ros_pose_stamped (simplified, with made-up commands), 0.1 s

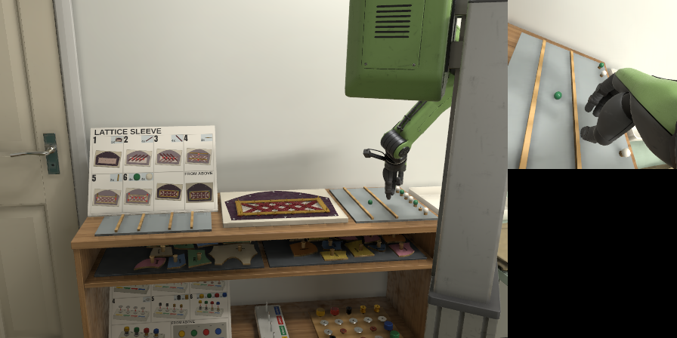R 122 -564 71, 0 -5 -100, 8 -100 5, 24, tips 15 27 125, 24 66 125, 7 67 125, -10 40 66. Base. Camera -87 887 548, 42 -87 -27, -90 -43 0
pose: {position: {x: 0.1218, y: -0.5644, z: 0.0706}, orientation: {x: 0.999, y: 0.040, z: -0.003, w: 0.026}}
gripper: {position: 0.0244}
thumb: {thumb_x: 0.0150, thumb_y: 0.0269, thumb_z: 0.1245}
index: {index_x: 0.0237, index_y: 0.0659, index_z: 0.1254}
middle: {middle_x: 0.0067, middle_y: 0.0666, middle_z: 0.1251}
ring: {ring_x: -0.0100, ring_y: 0.0403, ring_z: 0.0656}
base: {forward: 0.0000, left: 0.0000, turn_left: 0.000}

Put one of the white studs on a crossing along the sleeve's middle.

thumb: {thumb_x: 0.0150, thumb_y: 0.0267, thumb_z: 0.1246}
index: {index_x: 0.0237, index_y: 0.0659, index_z: 0.1253}
middle: {middle_x: 0.0067, middle_y: 0.0667, middle_z: 0.1251}
ring: {ring_x: -0.0099, ring_y: 0.0403, ring_z: 0.0657}
base: {forward: 0.0000, left: 0.0000, turn_left: -0.003}
